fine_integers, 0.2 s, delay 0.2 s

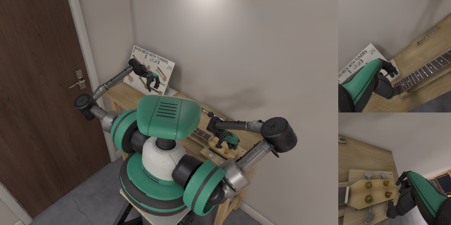R 427 -79 952, -1 0 -100, 79 -61 -1, 32, tips 16 13 113, 16 77 109, 7 43 75, -10 41 66, -22 39 59. L 417 463 1081, -1 0 -100, -100 1 1, 33, tips 15 -23 124, 23 -71 125, 6 -71 125, -10 -40 66, -21 -39 60. Base. Camera -370 -400 1890, 56 51 -65, 68 -73 0
42737,-7878,95154,-28123,-13801,108,3231,1606,1290,11265,1623,7728,10888,654,4315,7465,-973,4076,6551,-2158,3922,5937,41743,46331,108056,22078,-22260,-122,3322,1473,-2263,12444,2347,-7111,12545,596,-7059,12518,-961,-4036,6636,-2139,-3936,5978,0,0,0

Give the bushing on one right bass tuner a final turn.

42734,-7947,94950,-20332,-23900,-57,1644,1712,2298,10587,1772,6738,10746,657,4314,7454,-974,4077,6560,-2142,3922,5945,41733,46320,108005,22083,-22258,-136,3330,1457,-2241,12432,2381,-7119,12493,594,-7075,12524,-962,-4040,6649,-2108,-3948,5956,-3,-8,-1
